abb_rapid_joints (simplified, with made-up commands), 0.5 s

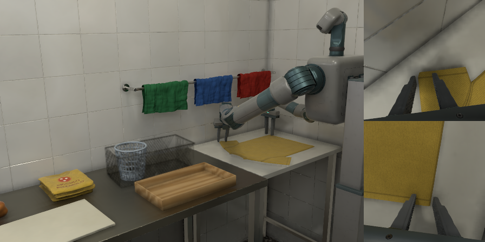R joints 44 15 -8 62 17 -105 -90, 722 -355 22, 0 0 -100, 100 0 0, 40. L joints 57 6 -58 56 43 -66 9, 814 8 26, 37 -21 -91, -52 -86 -1, 39. Torso joints 886. Base. Camera -861 1554 710, 79 -57 -24, -59 -80 -2
T_ROB_R: MoveAbsJ [44.2,14.9,-8.0,62.1,17.0,-104.7,-89.8], v10, fine, tool0;
T_ROB_R: g_MoveTo 40.1;
T_ROB_L: MoveAbsJ [56.6,6.2,-57.7,55.7,43.2,-66.1,9.0], v10, fine, tool0;
T_ROB_L: g_MoveTo 39.0;
Set_torso [886.2];
Set_base [0.0,0.0,0.0];

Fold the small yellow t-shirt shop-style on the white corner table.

T_ROB_R: MoveAbsJ [43.7,14.9,-8.0,61.7,17.0,-103.9,-90.0], v10, fine, tool0;
T_ROB_L: MoveAbsJ [56.2,6.0,-57.8,55.3,42.9,-65.6,9.1], v10, fine, tool0;
